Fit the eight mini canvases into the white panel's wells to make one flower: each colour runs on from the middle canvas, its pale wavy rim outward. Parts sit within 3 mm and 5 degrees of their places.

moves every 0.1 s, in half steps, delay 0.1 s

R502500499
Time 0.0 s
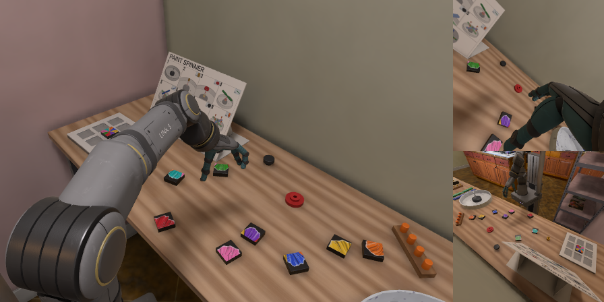C537 R499621392500600500586500552081t513490603i518589604m503590605e460569299

R509502496500502500500t500506501i500494501m500494500
R519504489500504500500t500511501i500489501m500488500
R540510480500510500500t500508502i500495501m500496500
R562516470500518500500t500521502i500487502m500492500
R584524460500524500500t500503500i500498500m500497500
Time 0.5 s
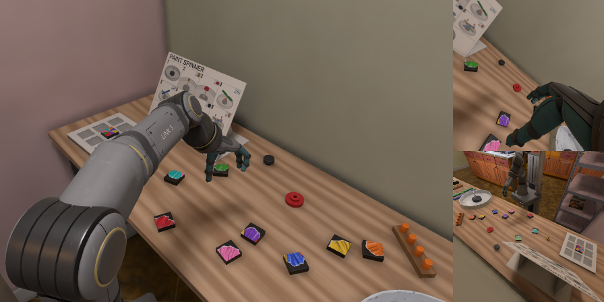C537 R502622390500600500587500549071t513499605i518581606m503582605e460569299

R602530450500530500500t500509500i500493500m500495500
R611536443500532500500t501520497i499486499m500492499
R616538440500534500500t500495499i500504499m500499500
R619540441500534500500i500506499m500502500
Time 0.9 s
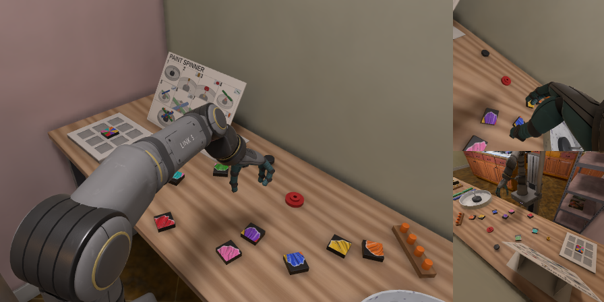C537 R517627383500600500594500535044t513515605i517569606m503574605e462569300

R619542441500534500500
R621542439500534500500m500502500
R621544439500534500500
R613542442500534500500
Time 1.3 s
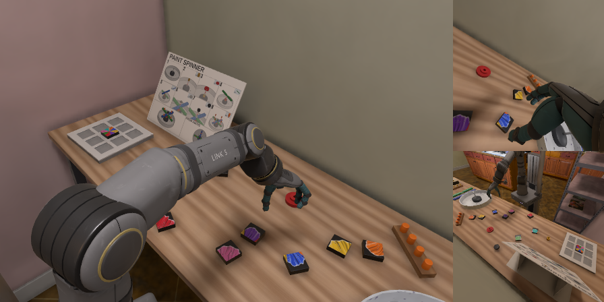C537 R534633375499600500598501519063t513502605i518578605m503578605e464569304

R605540448499530498500
R588534455501526497500
R570528464501520497500
R548520475500514500500
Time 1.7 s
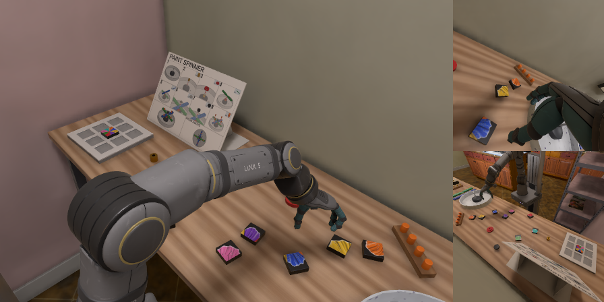C537 R551639366499600500600501502065t513501605i518578605m503578605e470571311

R530512484500508500500
R519506492
hold
R503500498500502500500
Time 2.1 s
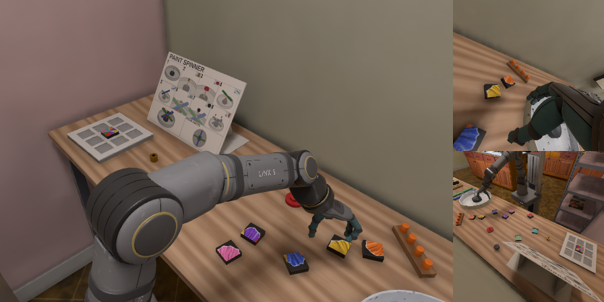C537 R557642363500600500600500496065t513501605i518578605m503578605e472573314

R502500499
hold
hold
hold
hold
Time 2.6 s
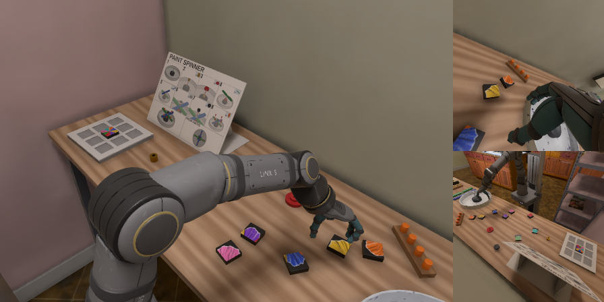C537 R557642363500600500600500495065t513501605i518578605m503578605e473573314

hold
R512504504t500498500i500502500m500502500
R524512510500504500500
R547524519500508500500
R567538527500512500500
R587550535500514500500
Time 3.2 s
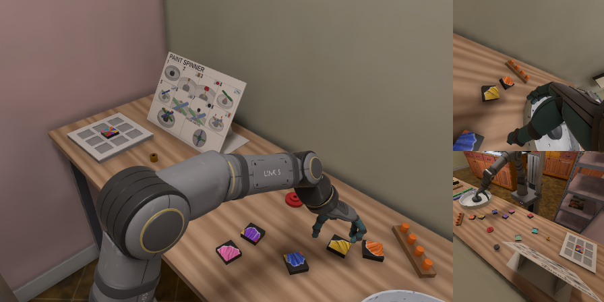C537 R560643364500600500600500493068t513499605i518580605m503579605e475574317

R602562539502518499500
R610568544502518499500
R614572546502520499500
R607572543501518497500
